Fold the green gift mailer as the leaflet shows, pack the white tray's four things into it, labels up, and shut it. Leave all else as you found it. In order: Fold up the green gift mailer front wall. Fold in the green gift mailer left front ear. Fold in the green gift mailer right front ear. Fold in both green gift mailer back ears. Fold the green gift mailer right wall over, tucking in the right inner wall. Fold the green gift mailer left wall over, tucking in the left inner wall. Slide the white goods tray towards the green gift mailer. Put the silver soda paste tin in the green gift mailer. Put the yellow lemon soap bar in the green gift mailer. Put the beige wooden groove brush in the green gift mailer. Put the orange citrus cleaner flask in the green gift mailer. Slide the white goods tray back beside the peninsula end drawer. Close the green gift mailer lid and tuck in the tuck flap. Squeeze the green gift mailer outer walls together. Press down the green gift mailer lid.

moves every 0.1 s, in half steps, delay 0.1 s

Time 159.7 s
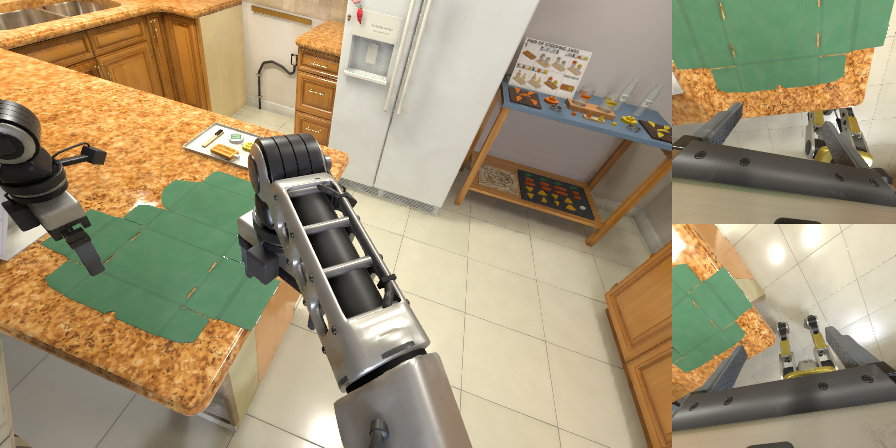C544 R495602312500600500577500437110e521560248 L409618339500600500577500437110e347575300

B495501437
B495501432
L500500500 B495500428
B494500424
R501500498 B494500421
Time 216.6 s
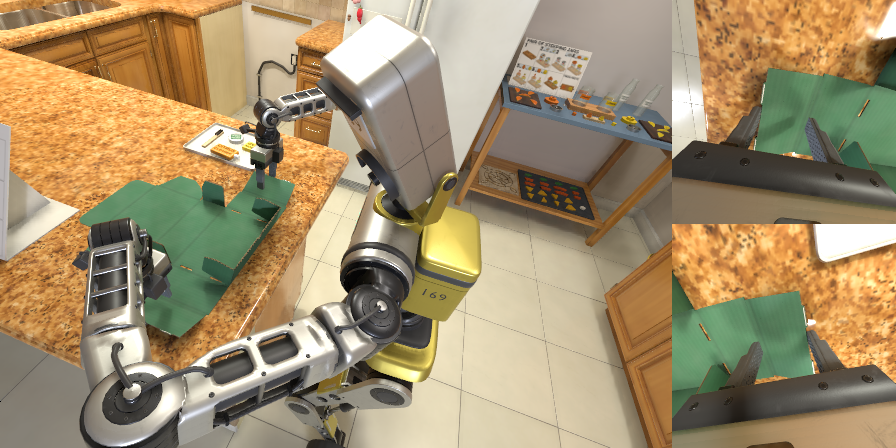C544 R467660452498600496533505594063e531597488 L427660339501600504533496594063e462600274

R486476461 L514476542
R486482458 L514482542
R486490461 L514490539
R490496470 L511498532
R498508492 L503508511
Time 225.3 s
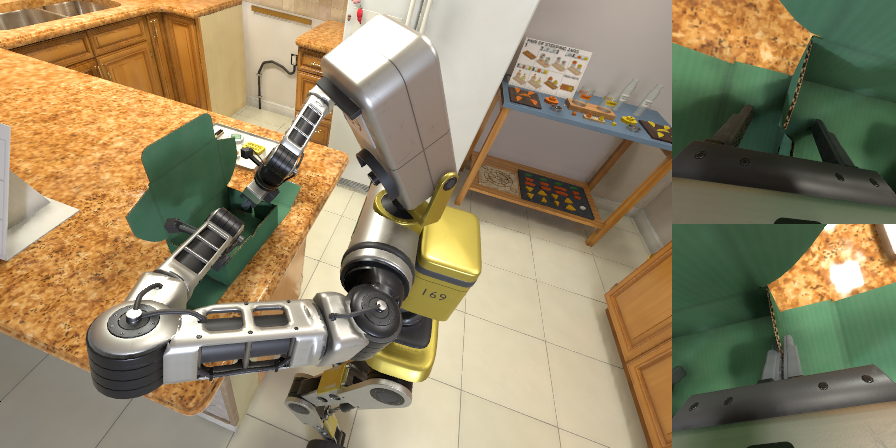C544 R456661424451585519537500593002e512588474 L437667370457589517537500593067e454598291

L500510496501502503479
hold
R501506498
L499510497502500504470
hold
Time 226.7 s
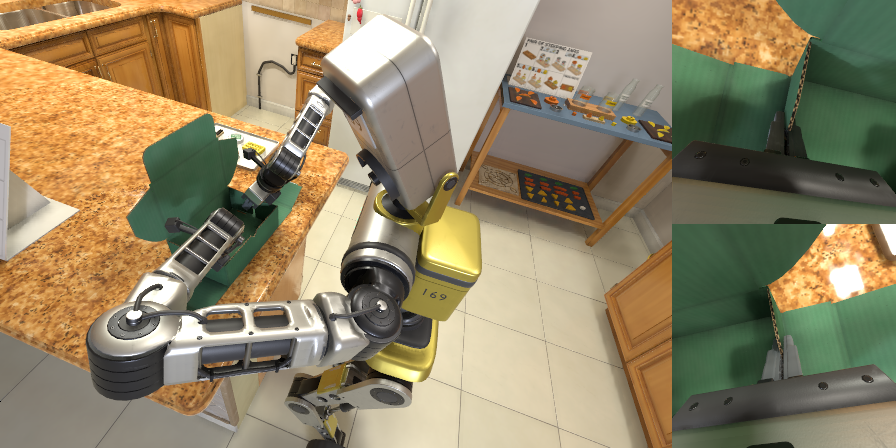C544 R457662424451585520538500593002e512587473 L437667370457589518538500592003e455598291

L500532496
hold
hold
R498494499
R498460499
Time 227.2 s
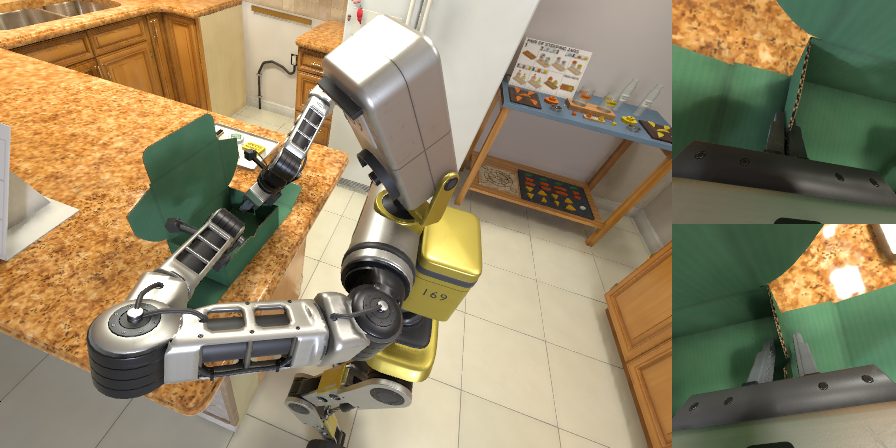C544 R457662424450584520538500593026e511587473 L437667370457588518538500592003e455597291

R498426503499500497500
R508424521493498489500
R517446541482498480500
R531476561470496468500
R539498575464494459500
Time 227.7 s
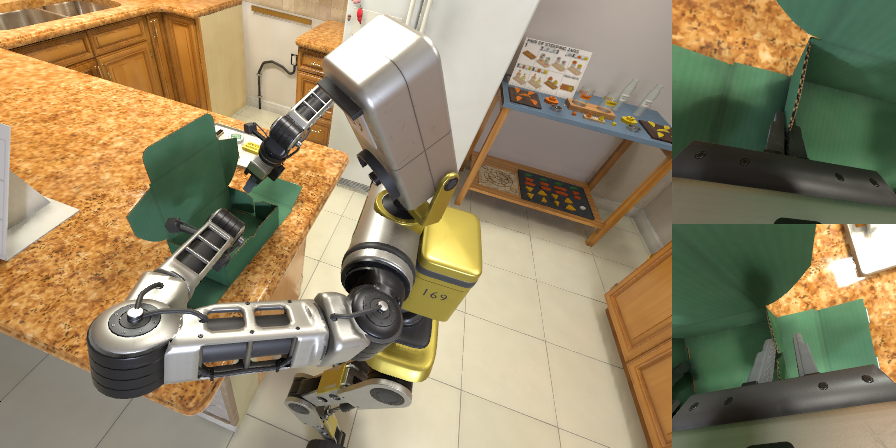C544 R460646430459590511537505593026e522583479 L437667370457588518538500592003e455597291

R544508581462494455500
R544512581462494458474
R539524578470496472500
R535538577481498486500
R531550575489498495500
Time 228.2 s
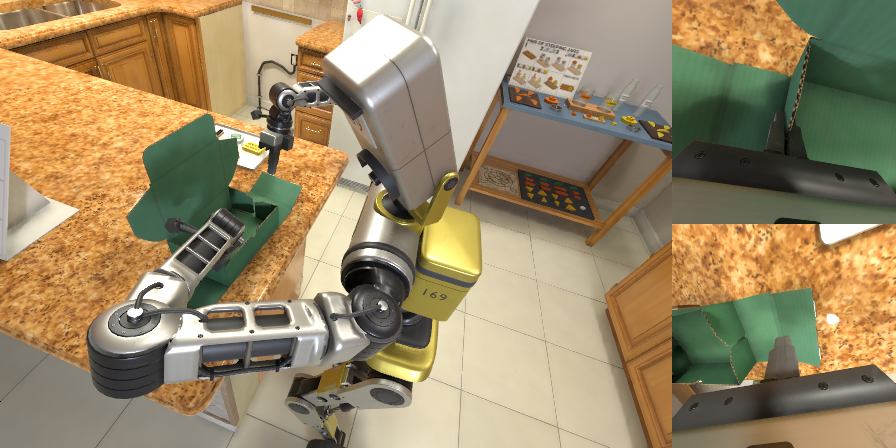C544 R472650451489597479537523590000e542596490 L437667370457588518538500592003e455597291

R526552569492498502500
R515534544496500502500
Re513502501
hold
hold
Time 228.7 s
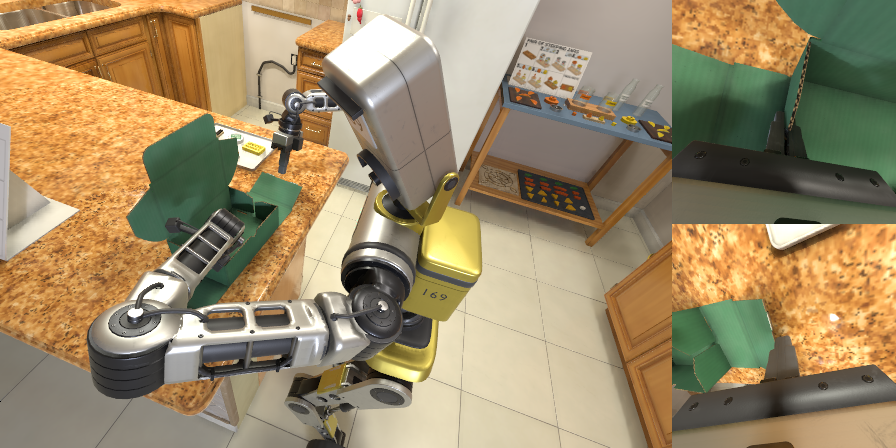C544 R477658463489596474536528589000e553603493 L437667370457588518538500592003e455597291

R502502497501502498500
R504506493
R503530495501502498500
R499552497
R493540489
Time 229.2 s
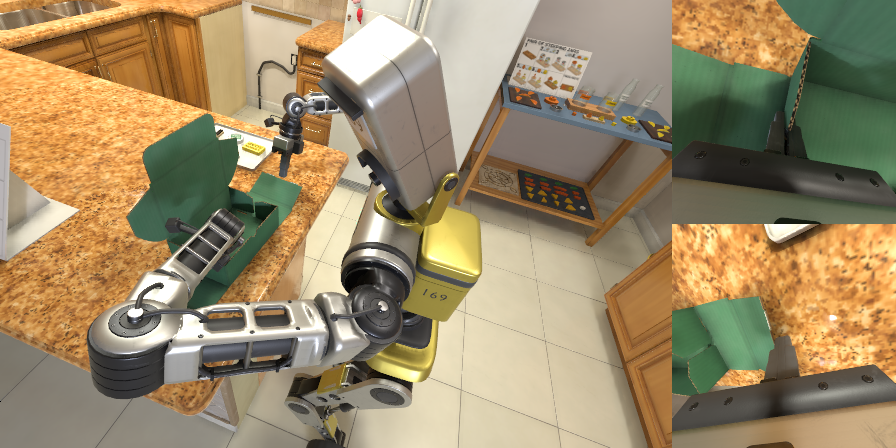C544 R478662462490596475538527589000e553603493 L437667370457588518538500592003e455597291

R487510476
R483486466497500501500
R483474466495500501510
R482472461493500503500
R482474464491500504520e486486496
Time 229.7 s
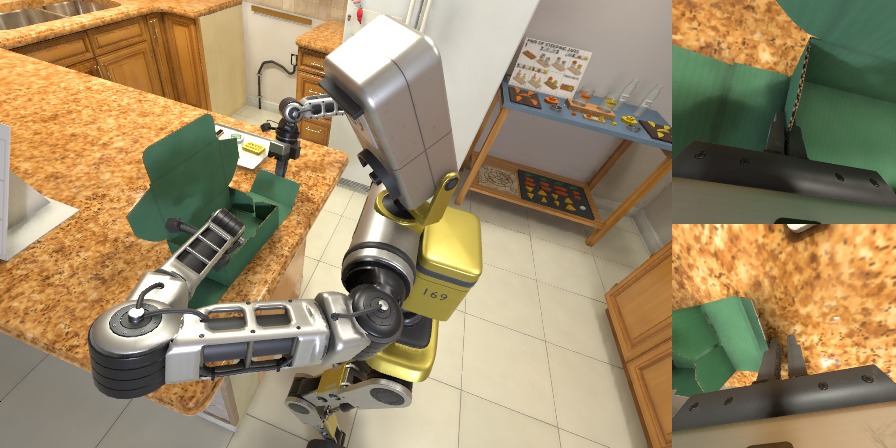C544 R475661455489596473537529588009e550603493 L437667370456588518538500592003e455597291

R482476468487500506500
R482482468484500507518
R481486462481500507500
R479490457479500508514
R477492453475500510500
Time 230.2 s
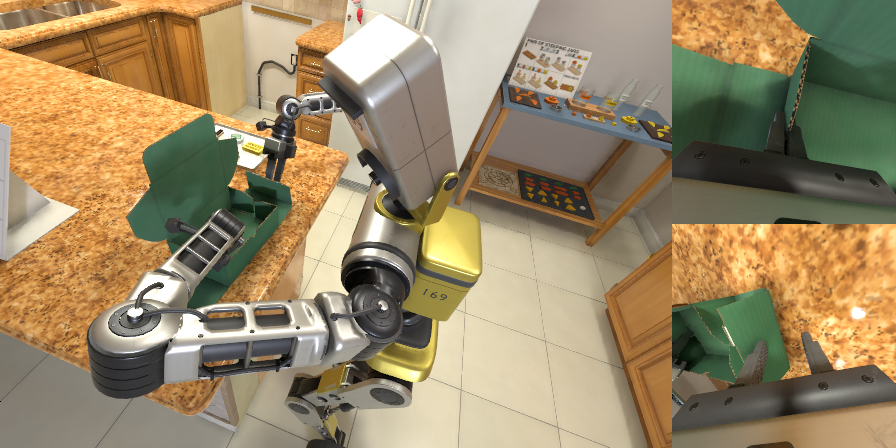C544 R471656446484590461535543583060e548601492 L437667370456588518538500592003e455597291

R475492449475500510500
R473490444475500510500
R471488440475500510494
R472488438484500507500e471492494
R472492438495500501490
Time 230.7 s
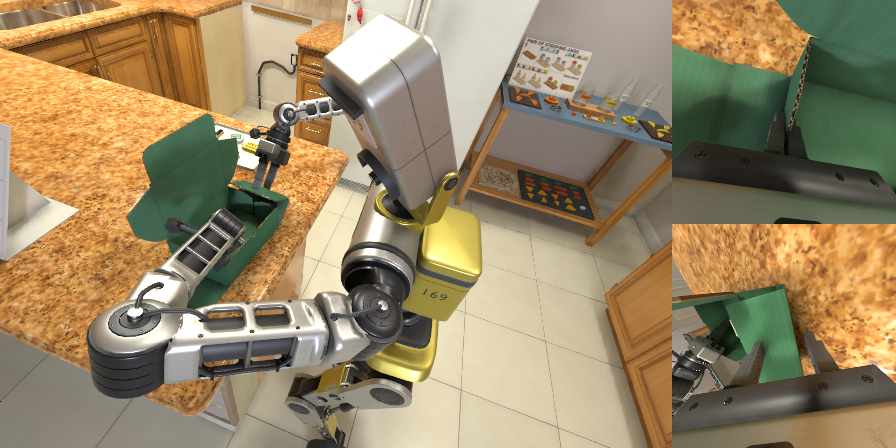C544 R465653432476577442530563571055e545604492 L437667370456588518538500592003e455597291

R474498439501500498500
R473506444508500498500
R480512464529502502500
R486514484552504506496e450436467
R492526498569508514500e445418452
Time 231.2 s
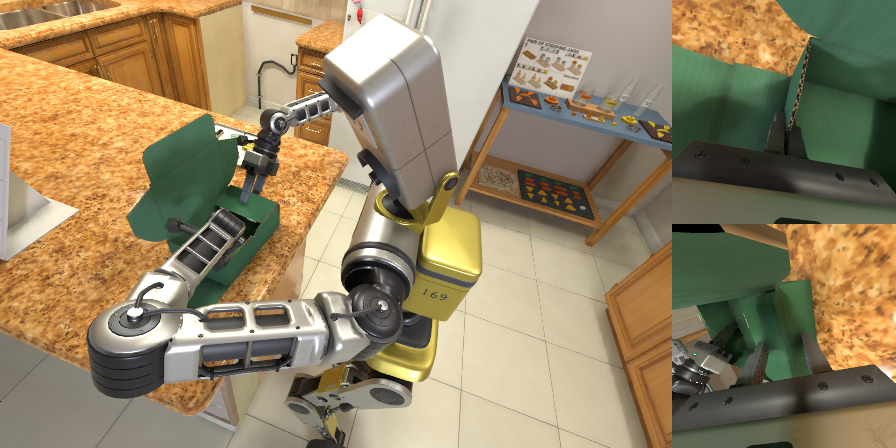C544 R459652419474585453530553579044e532597488 L437667370456588518538500592003e455597291

R494540499576514518490
R497550505576518518500
R498550503566520519490
R499544509541514513484
R499538509515504507480
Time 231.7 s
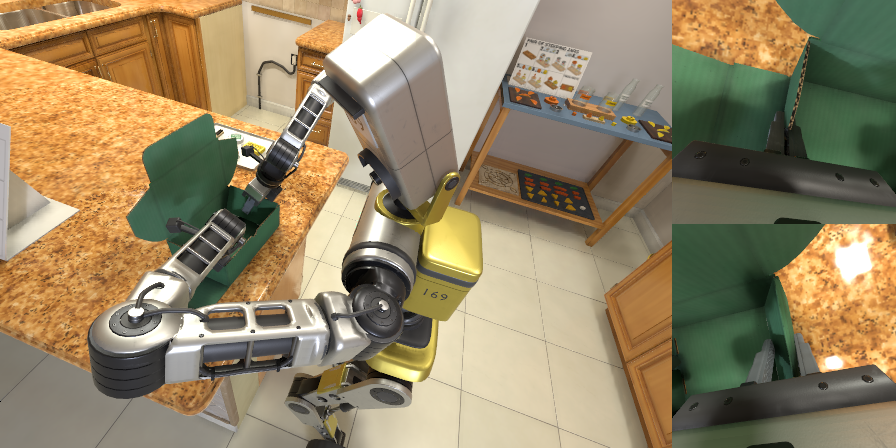C544 R460660421458589517539501592024e513578470 L437667370456588518538500592003e455597291

R500534507500500500500
R498530503
R497536501
R497542498
R497544498
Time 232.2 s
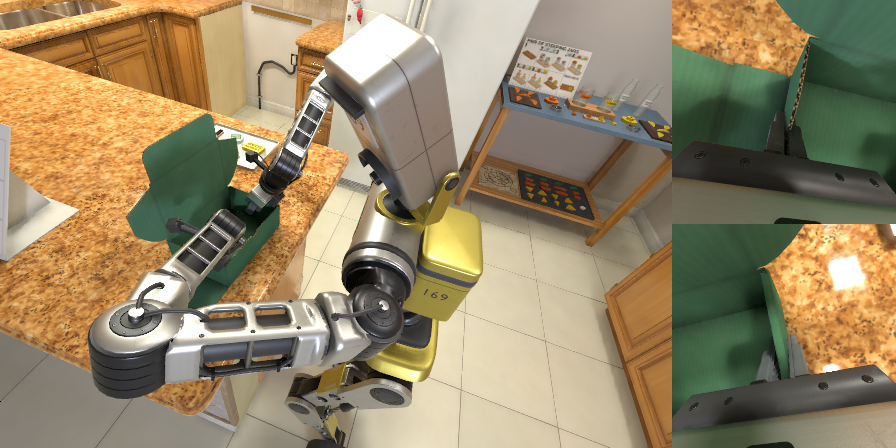C544 R460663422456588519539500592012e511579468 L437667370456588518538500592003e455597291

R497546498498500496505e481532500
R497548498e482540506
R496550500e480542502
Re481536500
R493544500502500504500
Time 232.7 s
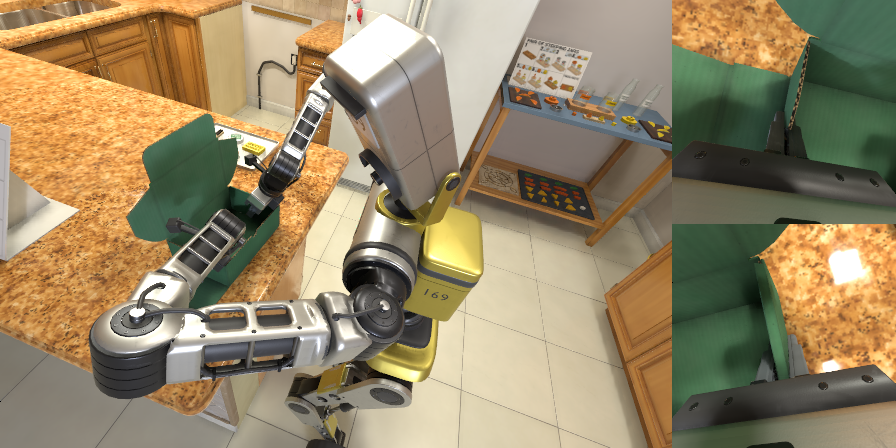C544 R461666422459590517539500592012e510582469 L437667370456588518538500592003e455597291

hold
hold
hold
hold
hold
